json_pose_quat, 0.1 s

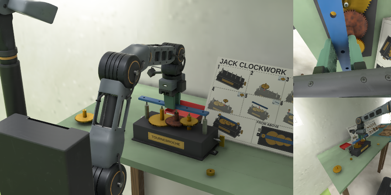R 527 8 166, 0 0 -100, 100 -7 0, 24. Base. Camera -885 -710 893, 79 46 -41, 49 -87 -3
{"arm": {"position": [0.527, 0.008, 0.166], "rotation": [0.002, 0.732, 0.681, 0.002], "gripper": 0.024}, "base": [0.000, 0.000, 0.000]}

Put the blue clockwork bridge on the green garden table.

{"arm": {"position": [0.489, 0.011, 0.144], "rotation": [0.002, 0.732, 0.682, 0.002], "gripper": 0.000}}
